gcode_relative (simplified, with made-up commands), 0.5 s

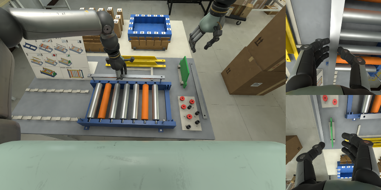R 607 -282 317, 1 0 -100, 0 100 0, 45, tips 0 -32 145, 23 31 146, 0 31 146, -23 31 146. L 572 132 140, -2 -7 -100, -100 3 1, 19, tips 0 19 145, 23 -17 147, 0 -17 147, -23 -17 146. Base. Head 0 60. Camera 123 0 679, 50 0 -87, 0 -100 0

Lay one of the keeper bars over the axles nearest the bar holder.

T1 G91 G1 X0.0 Y0.0 Z0.0 A0.0 B0.0 C0.0 S45.4
T2 G91 G1 X0.6 Y0.3 Z-12.6 A0.0 B0.0 C0.0 S3.7
T2 M100 (thumb) 0.0 1.1 0.1
T2 M100 (ring) 0.0 -1.1 0.9
